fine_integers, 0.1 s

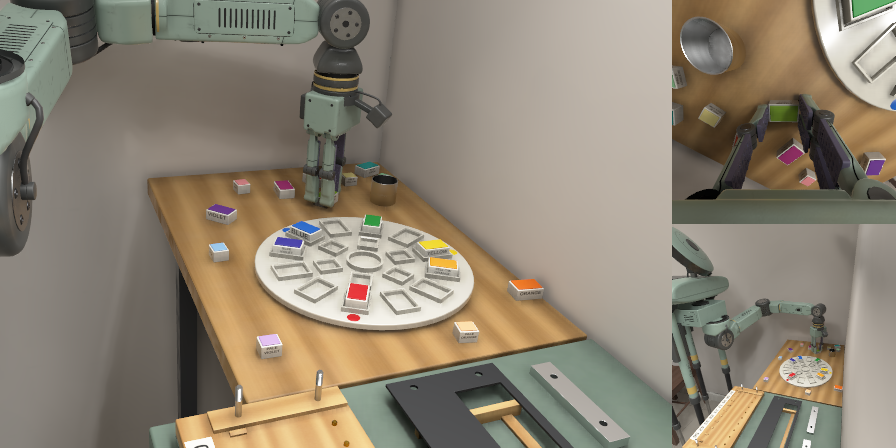R 691 291 27, 0 0 -100, -76 -65 0, 35. Camera 291 -616 438, 38 82 -43, 92 -38 8
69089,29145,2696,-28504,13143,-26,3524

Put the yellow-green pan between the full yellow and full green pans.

69087,29144,3996,-28509,13131,-29,2971
